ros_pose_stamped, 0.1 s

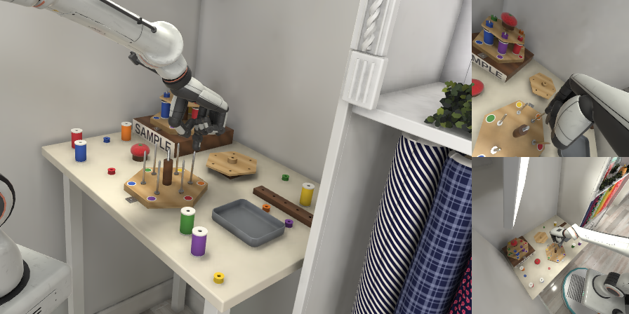R 562 -169 132, 0 0 -100, 91 -42 0, 0, tips 30 62 114, 23 77 179, 9 62 105, -14 57 94, -32 55 85. Camera -412 -619 587, 86 30 -41, 37 -92 12
pose: {position: {x: 0.5618, y: -0.1692, z: 0.1322}, orientation: {x: 0.842, y: 0.539, z: 0.000, w: 0.002}}
gripper: {position: 0.0000}
thumb: {thumb_x: 0.0303, thumb_y: 0.0622, thumb_z: 0.1140}
index: {index_x: 0.0228, index_y: 0.0775, index_z: 0.1795}
middle: {middle_x: 0.0090, middle_y: 0.0618, middle_z: 0.1052}
ring: {ring_x: -0.0144, ring_y: 0.0568, ring_z: 0.0940}
little: {little_x: -0.0316, little_y: 0.0550, little_z: 0.0849}

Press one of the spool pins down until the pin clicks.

pose: {position: {x: 0.5620, y: -0.1695, z: 0.1473}, orientation: {x: 0.842, y: 0.539, z: 0.000, w: 0.003}}
thumb: {thumb_x: 0.0306, thumb_y: 0.0624, thumb_z: 0.1145}
index: {index_x: 0.0234, index_y: 0.0740, index_z: 0.1784}
middle: {middle_x: 0.0091, middle_y: 0.0618, middle_z: 0.1051}
ring: {ring_x: -0.0144, ring_y: 0.0568, ring_z: 0.0939}
little: {little_x: -0.0316, little_y: 0.0550, little_z: 0.0850}
